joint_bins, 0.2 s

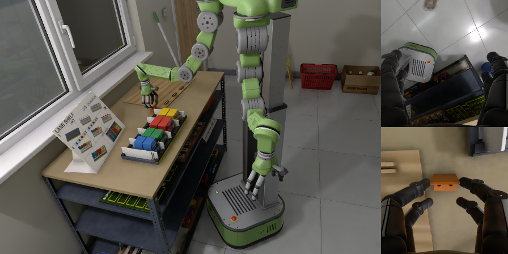R joints 41 20 6 72 135 128 51, 421 -488 53, -6 6 -100, 73 68 0, 43, tips 18 -28 147, 18 30 147, -18 28 147, -18 -28 146. L joints 68 -18 47 85 119 150 -115, 213 527 144, 0 0 -100, 97 26 0, 126, tips 18 74 147, 18 -74 147, -18 -74 147, -18 74 147. Torso joints 831. Base. Camera 667 1171 957, -24 -79 -56, -93 35 -10

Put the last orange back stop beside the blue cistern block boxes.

128 128 128 128 128 127 128 56 128 128 127 128 126 126 128 125 126 128 131 126 128 128 128 128 128 128 128 255 128 128 128 128 128 128 128 128 128 128 128 128 128 128 128 128
